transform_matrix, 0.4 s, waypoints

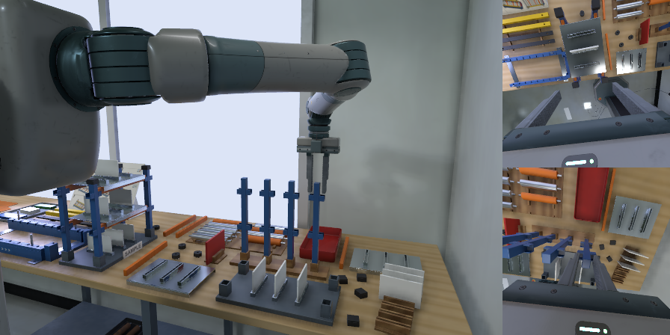R 691 -445 1092, -1 0 -100, -1 -100 0, 33. L 498 342 1310, 0 0 -100, 0 -100 0, 128. Base. Camera -381 -622 1342, 92 35 -17, 35 -94 0
right matrix: 1.000 -0.006 -0.008 0.691 -0.006 -1.000 0.001 -0.445 -0.008 0.000 -1.000 1.092; gripper: 0.033
left matrix: 1.000 0.001 -0.002 0.498 0.001 -1.000 0.000 0.342 -0.002 0.000 -1.000 1.310; gripper: 0.128
base: 0.000 0.000 0.000

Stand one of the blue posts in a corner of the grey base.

right matrix: 1.000 -0.006 -0.001 0.691 -0.006 -1.000 0.006 -0.445 -0.001 -0.006 -1.000 1.090; gripper: 0.000
left matrix: 1.000 0.001 -0.002 0.497 0.001 -1.000 -0.001 0.342 -0.002 0.001 -1.000 1.310
